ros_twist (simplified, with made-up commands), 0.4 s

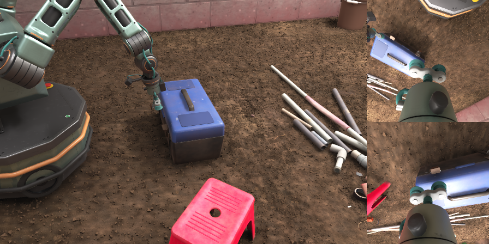R 484 -338 292, 15 -7 -99, 36 93 -1, 40. L 458 -33 583, 0 0 -100, 0 100 0, 40. Camera 10 -1189 904, 47 66 -58, 82 -58 0

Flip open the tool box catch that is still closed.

right_twist: {linear: {x: 0.091, y: 0.078, z: -0.140}, angular: {x: -0.03, y: -0.12, z: -0.24}}
right_gripper: {position: 0.040}
left_twist: {linear: {x: 0.000, y: 0.000, z: 0.000}, angular: {x: 0.00, y: 0.00, z: 0.00}}
left_gripper: {position: 0.040}
